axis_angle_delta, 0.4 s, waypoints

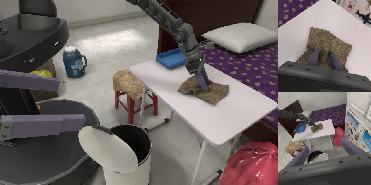R 470 -328 866, 56 67 -50, 77 -64 0, 110. L 787 215 572, 53 -13 -84, -24 -97 0, 36. Camera 656 -536 1082, -18 76 -62, 97 24 1

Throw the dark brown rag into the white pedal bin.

right position: 0.0 0.0 0.0; rotation: 0.52 -0.49 0.70 0.1
left position: 0.0 0.0 -0.2; rotation: 0.44 0.90 -0.02 0.1; gripper: 1.6
